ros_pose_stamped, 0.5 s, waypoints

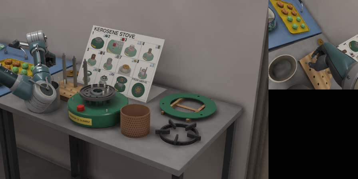R 530 -80 97, 0 0 -100, 87 48 0, 10, tips 15 29 125, 15 65 125, 7 43 74, -10 40 66, -21 39 60. Base. Camera -745 -1508 840, 75 53 -40, 58 -81 1
pose: {position: {x: 0.5303, y: -0.0800, z: 0.0972}, orientation: {x: 0.508, y: 0.861, z: 0.000, w: 0.001}}
gripper: {position: 0.0105}
thumb: {thumb_x: 0.0146, thumb_y: 0.0286, thumb_z: 0.1248}
index: {index_x: 0.0154, index_y: 0.0647, index_z: 0.1254}
middle: {middle_x: 0.0067, middle_y: 0.0435, middle_z: 0.0740}
ring: {ring_x: -0.0098, ring_y: 0.0398, ring_z: 0.0664}
little: {little_x: -0.0209, little_y: 0.0394, little_z: 0.0598}
base: {forward: 0.0000, left: 0.0000, turn_left: 0.000}

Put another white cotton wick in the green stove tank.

pose: {position: {x: 0.5320, y: -0.0872, z: 0.0704}, orientation: {x: 0.508, y: 0.861, z: 0.000, w: 0.001}}
gripper: {position: 0.0103}
thumb: {thumb_x: 0.0146, thumb_y: 0.0287, thumb_z: 0.1248}
index: {index_x: 0.0150, index_y: 0.0652, index_z: 0.1253}
middle: {middle_x: 0.0066, middle_y: 0.0436, middle_z: 0.0741}
ring: {ring_x: -0.0099, ring_y: 0.0397, ring_z: 0.0664}
little: {little_x: -0.0208, little_y: 0.0396, little_z: 0.0596}
